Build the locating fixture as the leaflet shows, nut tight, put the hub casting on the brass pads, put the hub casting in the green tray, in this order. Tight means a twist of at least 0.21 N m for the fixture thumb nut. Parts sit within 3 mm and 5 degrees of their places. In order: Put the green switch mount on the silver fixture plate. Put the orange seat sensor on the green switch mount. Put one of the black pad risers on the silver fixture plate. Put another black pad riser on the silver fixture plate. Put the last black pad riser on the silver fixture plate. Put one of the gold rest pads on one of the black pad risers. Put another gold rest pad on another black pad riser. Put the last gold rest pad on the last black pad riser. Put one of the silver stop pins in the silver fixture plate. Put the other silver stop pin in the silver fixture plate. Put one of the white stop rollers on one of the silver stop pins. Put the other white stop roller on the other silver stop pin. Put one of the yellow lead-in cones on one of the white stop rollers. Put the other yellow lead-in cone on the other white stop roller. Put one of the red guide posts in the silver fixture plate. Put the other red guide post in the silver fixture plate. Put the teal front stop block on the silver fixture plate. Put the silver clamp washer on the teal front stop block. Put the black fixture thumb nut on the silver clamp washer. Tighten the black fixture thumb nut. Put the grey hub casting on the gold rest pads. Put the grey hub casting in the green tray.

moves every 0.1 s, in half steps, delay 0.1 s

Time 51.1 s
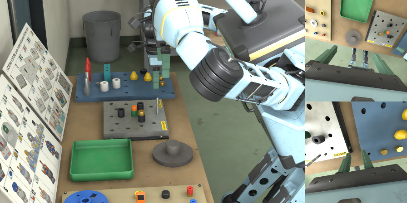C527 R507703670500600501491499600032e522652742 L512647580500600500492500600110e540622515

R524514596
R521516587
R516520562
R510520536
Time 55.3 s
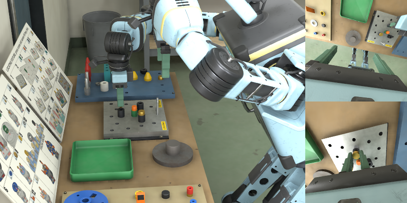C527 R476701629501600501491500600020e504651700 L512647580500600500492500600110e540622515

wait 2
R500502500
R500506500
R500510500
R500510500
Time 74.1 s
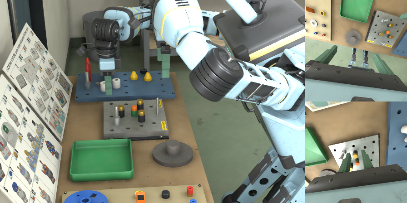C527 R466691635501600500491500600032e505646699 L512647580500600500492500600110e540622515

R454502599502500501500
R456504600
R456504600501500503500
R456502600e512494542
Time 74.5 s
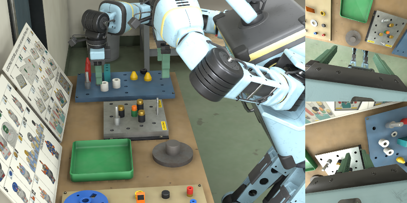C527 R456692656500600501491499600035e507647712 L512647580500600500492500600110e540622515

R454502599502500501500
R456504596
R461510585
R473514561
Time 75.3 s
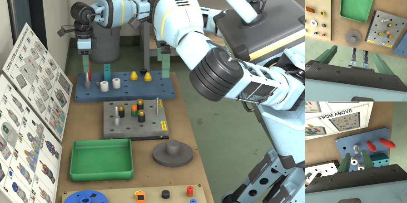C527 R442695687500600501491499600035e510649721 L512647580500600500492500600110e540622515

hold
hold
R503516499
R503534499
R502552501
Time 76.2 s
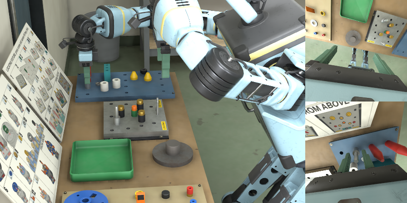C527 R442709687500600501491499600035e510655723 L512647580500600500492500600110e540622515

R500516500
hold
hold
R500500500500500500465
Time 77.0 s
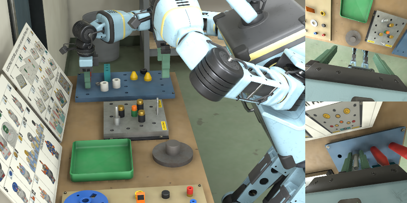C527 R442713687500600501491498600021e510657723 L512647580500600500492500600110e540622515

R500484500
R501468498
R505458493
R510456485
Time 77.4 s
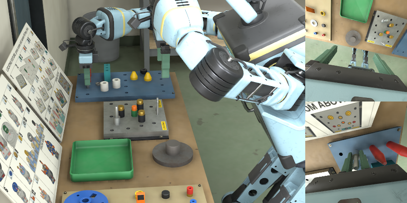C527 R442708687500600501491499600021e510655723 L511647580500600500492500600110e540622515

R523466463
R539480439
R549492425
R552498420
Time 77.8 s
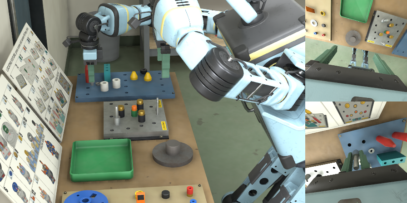C527 R449702678499600502491498600021e510652723 L512647580500600500492500600110e540622515

R555502416498500499500
R555500416e490496476
R554500418e491494474
R552500420499500497500e488498465
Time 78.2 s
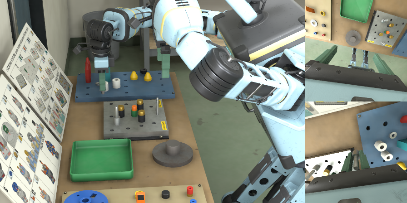C527 R460703659499600501491499600021e509652719 L511647580500600500492500600110e540622515

R549504425e489500463
R543510433
R530514453498500499500
R518516474
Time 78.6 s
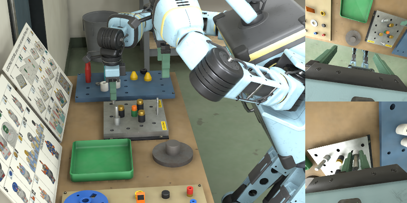C527 R470704644500600501491499600021e506652711 L512647580500600500492500600110e540622515

R507510490
hold
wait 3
R501502498
R501506498
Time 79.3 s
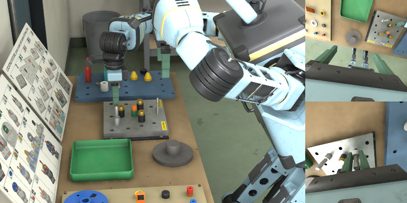C527 R472706642501600501491500600021e506653710 L512647580500600500492500600110e540622515

R501508498502500501500
R500510500
R500510500
R500510500
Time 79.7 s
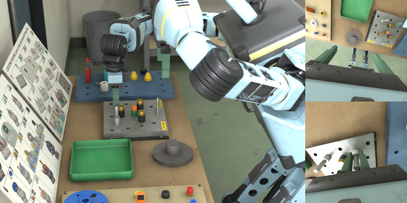C527 R472708641500600501491499600021e506654709 L512647580500600500492500600110e540622515

R500510500
R500510500
R500510500
R500510500
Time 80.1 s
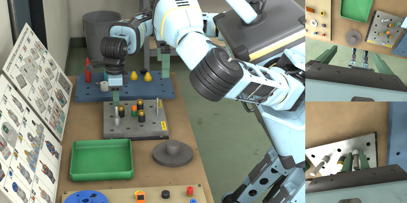C527 R472710642500600501491499600021e506655709 L512647580500600500492500600110e540622515

R500508500
hold
hold
hold
R500502500500500500514
R500500500500500500511
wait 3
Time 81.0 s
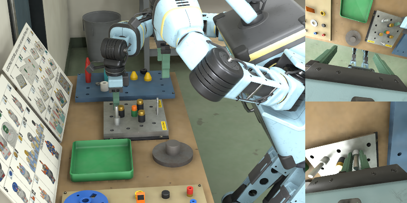C527 R472711642500600501491499600021e506656710 L512647580500600500492500600110e540622515

hold
hold
hold
R500498500
R500482500
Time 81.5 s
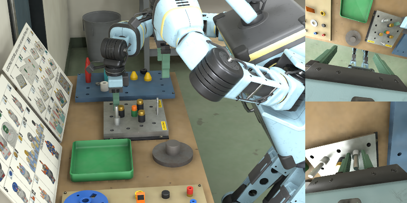C527 R472711642500600501491499600032e506656710 L512647580500600500492500600110e540622515

R500462500
R500440500
R500426500
R498432506
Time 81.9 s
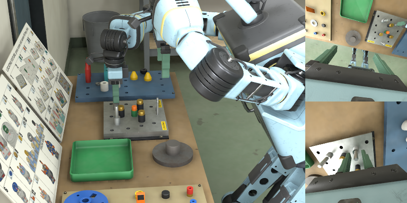C527 R472701642500600501491499600032e506653709 L512647580500600500492500600110e540622515

R495452518
R485478543
R477500569500500500509
R471514585
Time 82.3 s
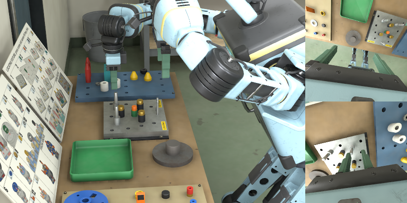C527 R470693648500600501491499600032e507648712 L512647580500600500492500600110e540622515

R470522591500500500509
R470524593e522510556
R471524592e524506553
R471524585501500503500
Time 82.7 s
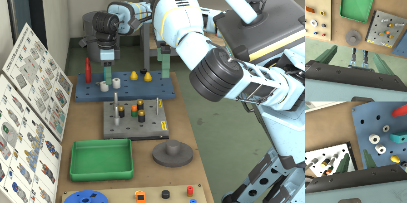C527 R463698668500600501491499600042e511650725 L512647580500600500492500600110e540622515

R475528575
R483528554
R490522529
R495512511
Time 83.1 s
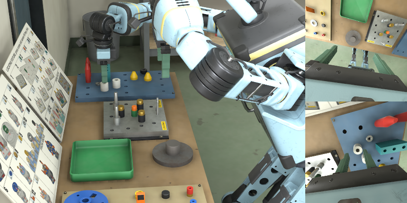C527 R459703682499600501491499600042e515653733 L512647580500600500492500600110e540622515

hold
hold
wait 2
R500514500
R500526500499500497500
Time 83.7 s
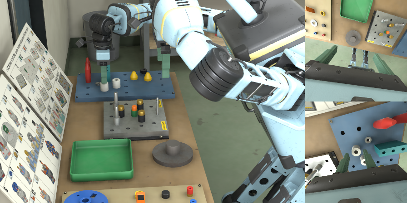C527 R458704683499600501491499600042e515653733 L512647580500600500492500600110e540622515

R500532500
R498528499
R500522500
R500512500
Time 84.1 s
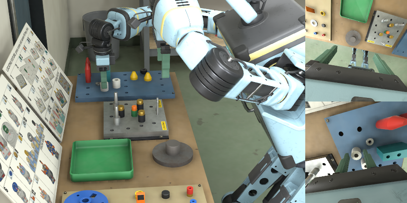C527 R458710683500600501491499600042e515656733 L512647580500600500492500600110e540622515

hold
R500502500
R500500500500500500460
R499500502500500500460
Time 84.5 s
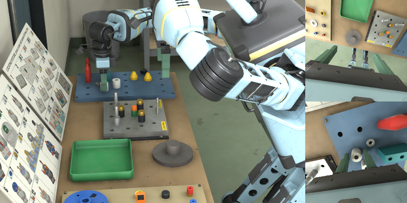C527 R458712683500600501491499600042e515657733 L512647580500600500492500600110e540622515

R500500500500500500467
R500500500
R501496498
R502482494
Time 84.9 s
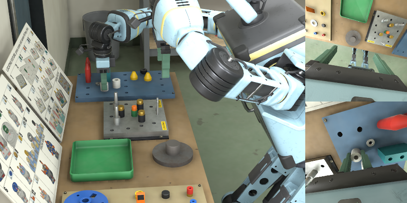C527 R458712683501600501491499600029e515657733 L512647580500600500492500600110e540622515

R504466483
R510456456
R517452429
R519454411
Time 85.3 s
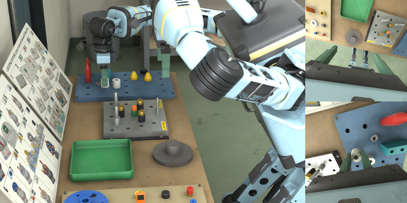C527 R460704676500600501491499600029e514654731 L512647580500600500492500600110e540622515

R522458404
R523460402e477472438
R522462404
R522468404
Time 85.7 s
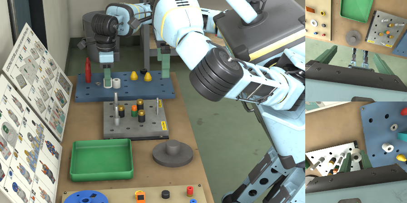C527 R465695655500600501491499600029e509649719 L512647580500600500492500600110e540622515

R524476400
R524482398
R524488398498500499500
R524494405
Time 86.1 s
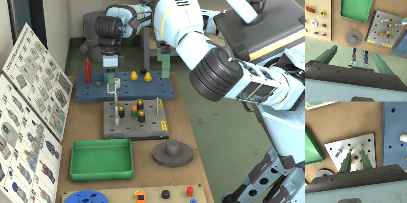C527 R470690633500600501491499600029e505646702 L512647580500600500492500600110e540622515

R523500414
R515510440
R506516466
R502514487
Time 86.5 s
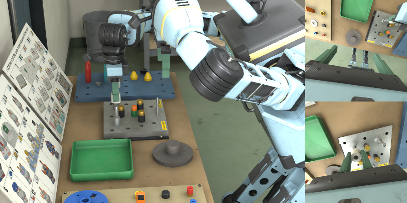C527 R474691617501600501491499600029e504645687 L512647580500600500492500600110e540622515

hold
R500500500
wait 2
R500502500
R500506500
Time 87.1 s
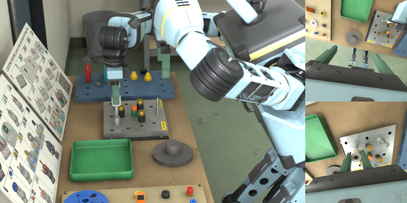C527 R474692616501600501491500600029e504646685 L512647580500600500492500600110e540622515

R500510500502500501500
R500510500
R500510500
R500510500
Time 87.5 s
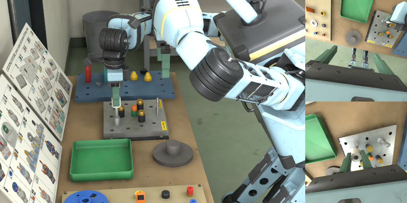C527 R474694616500600501491499600029e504647685 L512647580500600500492500600110e540622515

R500512500
R500512500
R500512500
R500512500
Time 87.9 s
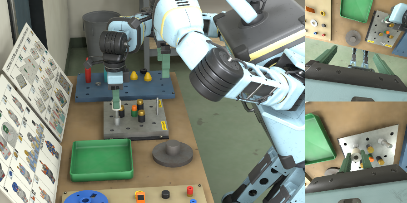C527 R474696616500600501491499600029e504648685 L512647580500600500492500600110e540622515

R500512500
R500510500
R500510500
R500512500
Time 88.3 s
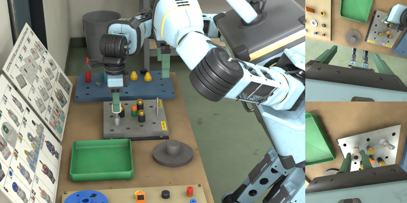C527 R474699616500600501491499600029e504650686 L512647580500600500492500600110e540622515

R500512500
R500512500
R500512500
R500512500
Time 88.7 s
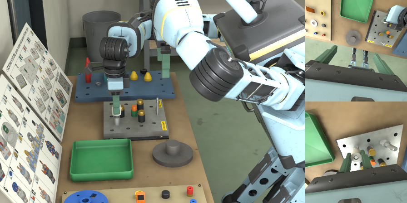C527 R474701616500600501491499600029e504651686 L512647580500600500492500600110e540622515

R500510500
R500510500
hold
R500502500
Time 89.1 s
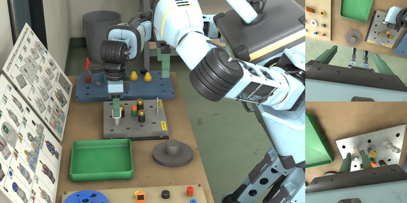C527 R474704616500600501491499600029e504652686 L512647580500600500492500600110e540622515

hold
R500502500
R500502500500500500515
R500502500500500500511
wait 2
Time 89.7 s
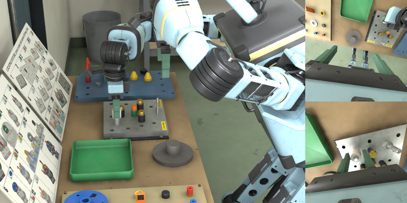C527 R474704616500600501491499600040e504652686 L512647580500600500492500600110e540622515

hold
R500486500
R500464500
R499450504
R498446513
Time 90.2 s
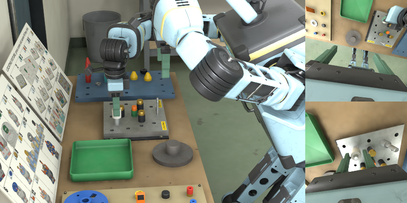C527 R474701616500600501491499600040e504651686 L511647580500600500492500600110e540622515

R498460542
R496480573
R494498598e506498591
R492506608500500500503e511500597
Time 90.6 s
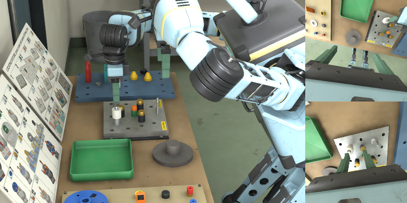C527 R473692625500600501491499600040e504647694 L512647580500600500492500600110e540622515

R493508609e518504597
R493510606
R493514606
R493518609
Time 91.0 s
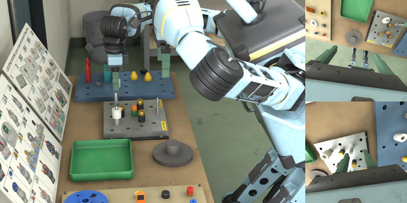C527 R472694649500600501491499600043e508647715 L512647580500600500492500600110e540622515

R493518609
R493520606
R493522602
R493524595502500501500
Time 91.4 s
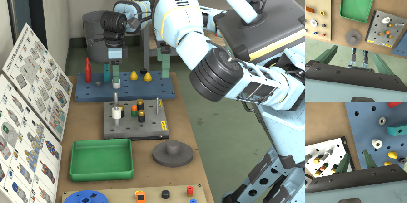C527 R470698672500600501491499600043e515651733 L512647580500600500492500600110e540622515

R495526574
R498524545
R498518521500500500500
R498508506
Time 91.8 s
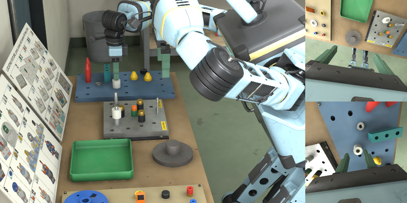C527 R470703688500600501491499600043e522654743 L512647580500600500492500600110e540622515

hold
hold
hold
R500512500e498498499
R500526500e500502500
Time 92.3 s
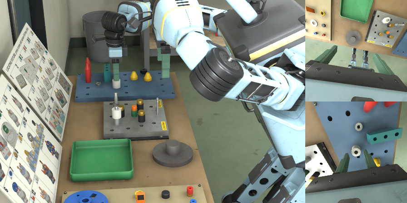C527 R469704689500600501491499600043e523655743 L512647580500600500492500600110e540622515

R499530502
R499528502
R502524501
R500514500
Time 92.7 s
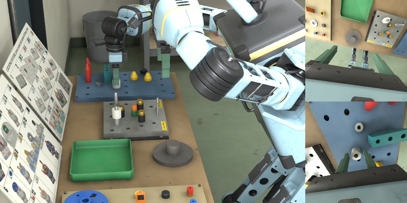C527 R469710689500600501491499600043e523656744 L512647580500600500492500600110e540622515

hold
hold
R500500500500500500460
R500500500500500500460
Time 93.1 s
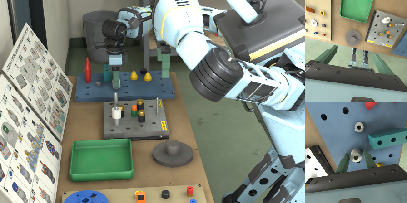C527 R469712689500600501491499600043e523657744 L512647580500600500492500600110e540622515

R500500500500500500465
hold
R501496498
R502484494
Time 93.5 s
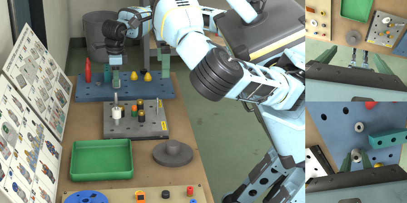C527 R469712689500600501491499600029e523657744 L512647580500600500492500600110e540622515

R501470484
R503462461
R505460436
R505460419
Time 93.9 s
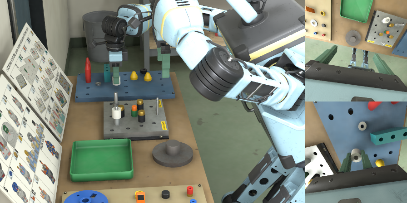C527 R470706685499600501491499600029e521655741 L512647580500600500492500600110e540622515

R504462413498500499500
R505464411
R505464411e466476433
R503466410500500500500e470474431
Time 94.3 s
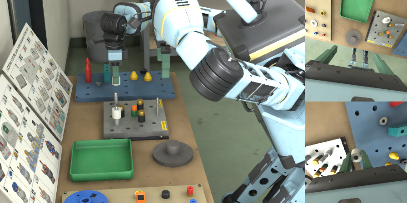C527 R471698667500600501491499600029e513651729 L512647580500600500492500600110e540622515

R505468411e474476429
R505472421
R503482435
R503500456
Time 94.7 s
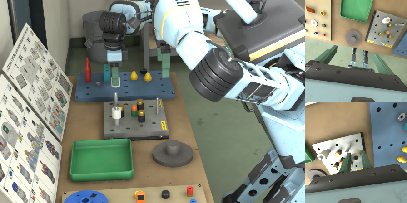C527 R471691648500600501491499600029e508646714 L512647580500600500492500600110e540622515

R501510477
R500510493
R499504497
hold
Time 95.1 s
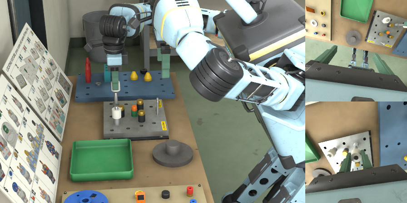C527 R472692642500600501491499600029e506646709 L512647580500600500492500600110e540622515

hold
hold
R501502503
R501508503
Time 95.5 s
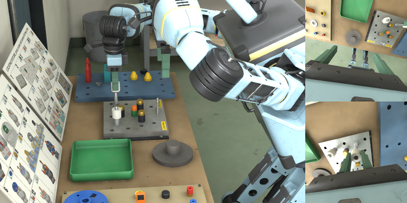C527 R472692641500600501491499600029e506646709 L512647580500600500492500600110e540622515

R500512500
R500510500
R500510500
R500512500
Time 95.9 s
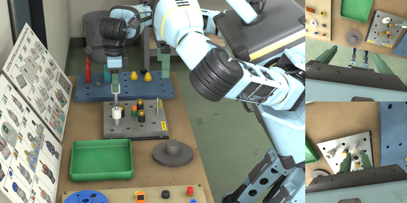C527 R472694642500600501491499600029e506647709 L512647580500600500492500600110e540622515

R500512500
R500512500
R500512500
R500512500
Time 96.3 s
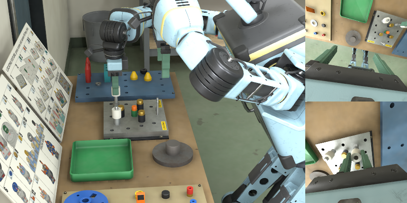C527 R472697642500600501491499600029e506649709 L512647580500600500492500600110e540622515

R500510500
R500510500
R500512500
R500512500
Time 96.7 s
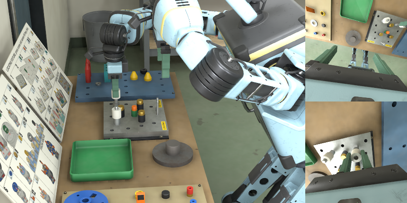C527 R472699642500600501491499600029e506650709 L512647580500600500492500600110e540622515

R500512500
R500512500
R500512500
R500510500
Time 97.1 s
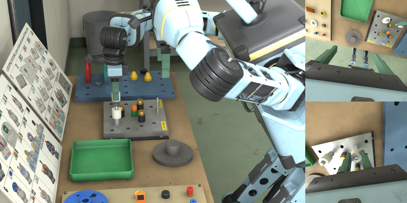C527 R472702642500600501491499600029e506651710 L512647580500600500492500600110e540622515

R500510500
R500510500
R500508500
R500504500
